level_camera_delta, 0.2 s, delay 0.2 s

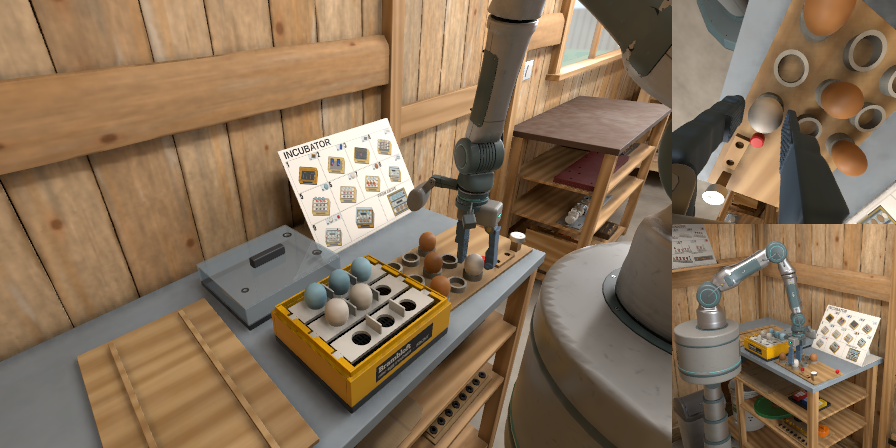R 277 525 759, 0 100 -1, -80 1 61, 49. Base. Camera 1420, -2 49 87, 100 5 0

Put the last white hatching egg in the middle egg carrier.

R501516499500500500500 B500500500
